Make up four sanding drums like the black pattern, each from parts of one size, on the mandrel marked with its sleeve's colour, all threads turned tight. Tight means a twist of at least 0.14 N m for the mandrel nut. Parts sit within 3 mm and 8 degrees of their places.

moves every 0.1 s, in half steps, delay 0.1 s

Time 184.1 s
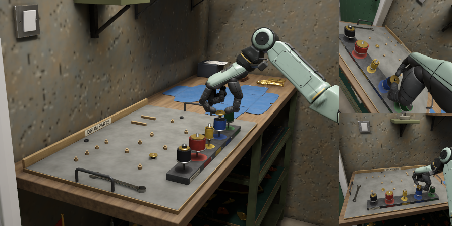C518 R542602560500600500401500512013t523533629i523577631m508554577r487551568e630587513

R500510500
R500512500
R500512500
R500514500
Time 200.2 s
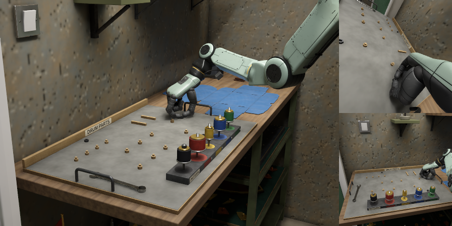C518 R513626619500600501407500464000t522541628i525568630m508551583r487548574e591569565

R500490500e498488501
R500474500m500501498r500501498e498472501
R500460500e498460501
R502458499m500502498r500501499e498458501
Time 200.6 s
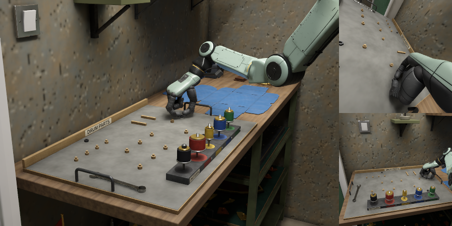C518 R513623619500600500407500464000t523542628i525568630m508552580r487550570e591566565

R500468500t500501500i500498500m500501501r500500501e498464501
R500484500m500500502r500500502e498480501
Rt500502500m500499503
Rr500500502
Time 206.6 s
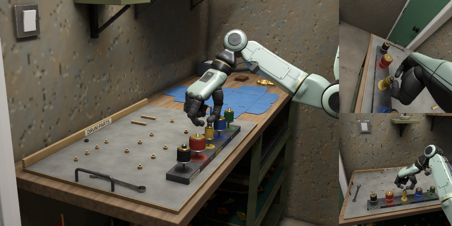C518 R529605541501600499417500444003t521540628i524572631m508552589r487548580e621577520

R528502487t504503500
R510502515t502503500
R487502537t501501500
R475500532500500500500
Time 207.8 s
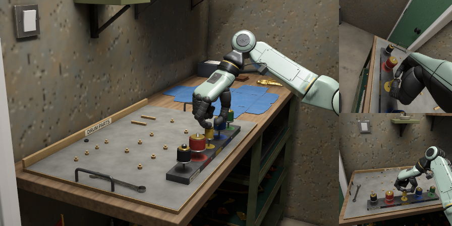C518 R534605539500600500417500445002t523541629i524572631m508552589r487548580e625577518

R473500512
R490500485i500499499
R512498464
R525498468
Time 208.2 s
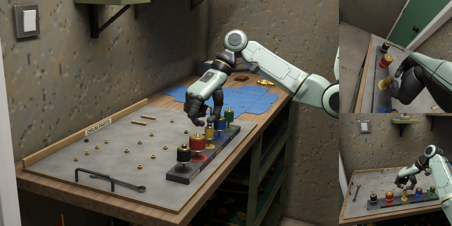C518 R529605541500600499417500445002t522540629i524572631m508552589r487548580e621577520

R527500488
R512502514t502503499
R488502536t501501499
R475502532
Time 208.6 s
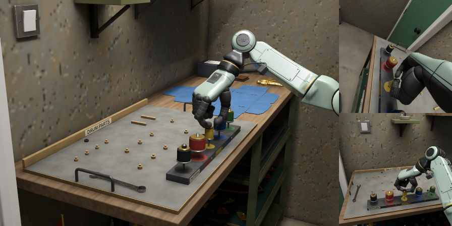C518 R534605539500600500417500445002t522541629i524572630m508552589r487548580e625577518

R473502512
R489500483t499499500i500499500
R512496464
R527498467
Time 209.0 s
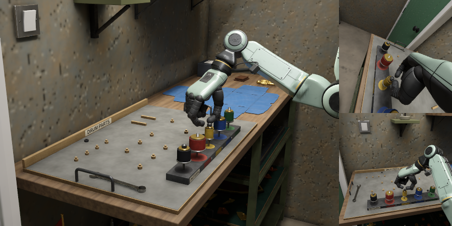C518 R529605541500600499417500445002t522541628i524572630m508552589r487548580e621577520

R528500487t504503500
R510502515t502503500
R487502537t501501500
R475500532
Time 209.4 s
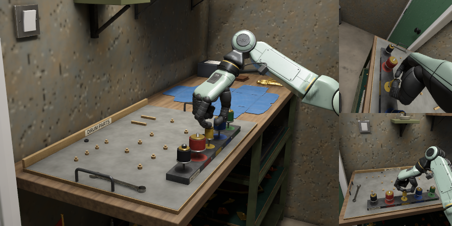C518 R534605539500600500417500445002t522541629i524572631m508552589r487548580e625577518

R473500512
R490500482
R513498463
R525500468
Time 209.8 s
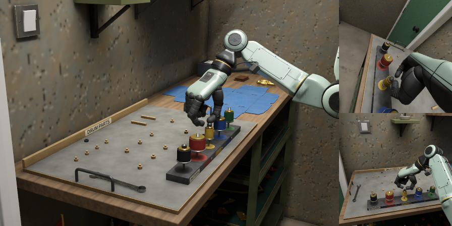C518 R529605541500600499417500445003t521540629i524572631m508552589r487548580e621577520

R527502488
R517502504
R508500506
hold
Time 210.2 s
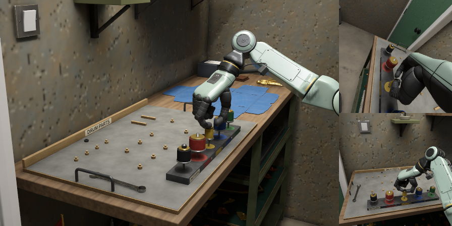C518 R534605538500600500417500445002t522541629i524572631m508552589r487548580e626577517

R500500500
hold
R493500511
R481500530
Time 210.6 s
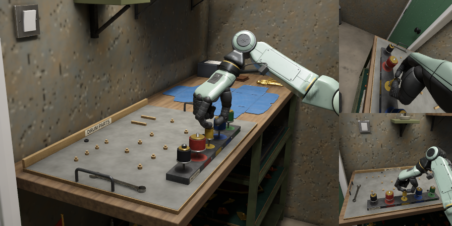C518 R535605538500600500417500445002t523541629i524572631m508552589r487548580e626577517

R473500530
R473500512
R490500485
R513498466
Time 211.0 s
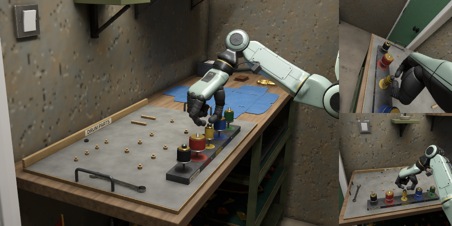C518 R530605542500600499417500444002t523541629i524572631m508552589r487548580e621577521

R525500468
R527502488
R510502515
R488502536
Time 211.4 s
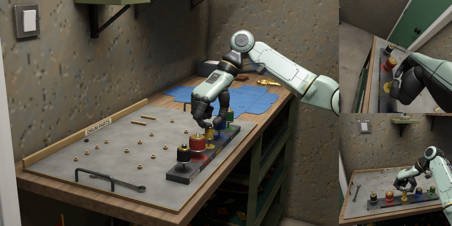C518 R534605537500600500417500444003t522540629i524572631m508552589r487548580e625577518

R475500532
R475500511
R490500482
R512498464
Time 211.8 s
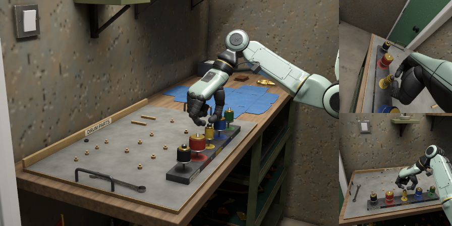C518 R530605542500600499417500444002t523541629i524572631m508552589r487548580e621577521

R525498468
R527500488
R510502515
R488502536
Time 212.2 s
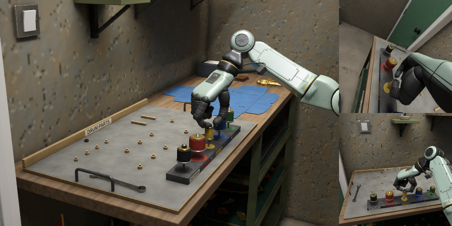C518 R534605537500600500417500444003t522540629i524572631m508552589r487548580e625577518

R475500532
R475500511
R490500482
R512498464
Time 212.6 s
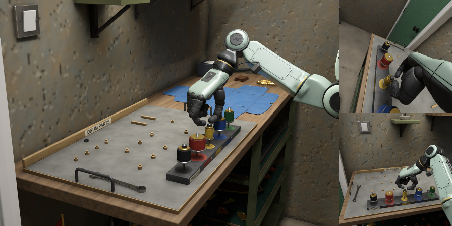C518 R530605542500600499417500445002t523541629i524572631m508552589r487548580e621577521

R525500468t501501500
R527502488
R510500515
R488500536
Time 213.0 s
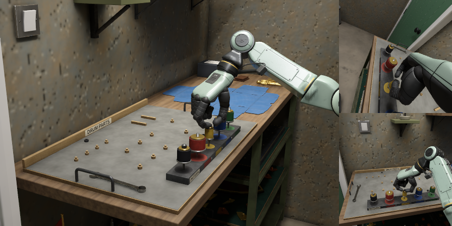C518 R534605537500600500417500444002t522540629i524572631m508552589r487548580e625577518

R475500532
R473502512
R489500483
R512498464
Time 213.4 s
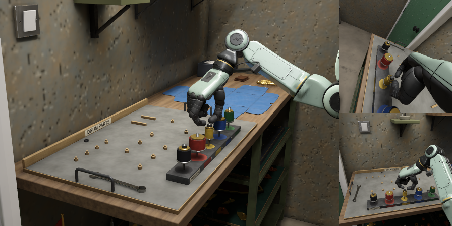C518 R530605542500600499417500444002t522541629i524572631m508552589r487548580e621577521

R525498468
R527500488
R512502514t502503499
R488502536t500501500
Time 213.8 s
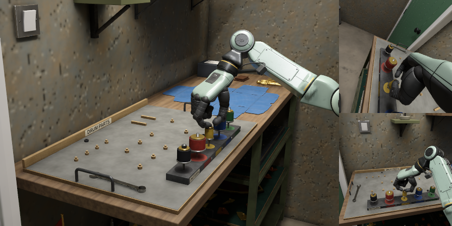C518 R534605537500600500417500444003t522540629i524572631m508552589r487548580e625577518

R475502532
R473500515
R488500486t500499500
R512498464
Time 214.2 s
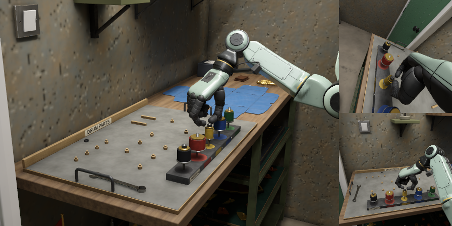C518 R530605542500600499417500444002t522541629i524572631m508552589r487548580e621577521

R523498468
R515500490t502503499
R502502509t501503499
R496502514
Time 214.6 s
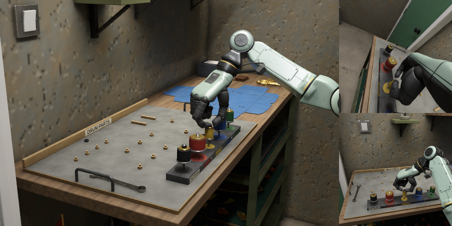C518 R533605538500600500417500445003t522540629i524572631m508552589r487548580e624577518

R495500510
R497498505
hold
hold
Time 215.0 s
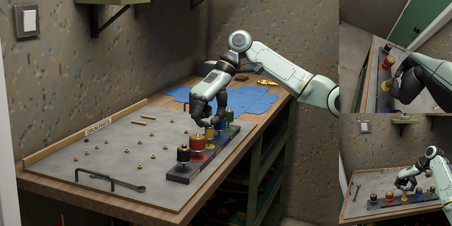C518 R532605540500600499417500445002t522541629i524572631m508552589r487548580e623577519

hold
hold
hold
R500500500
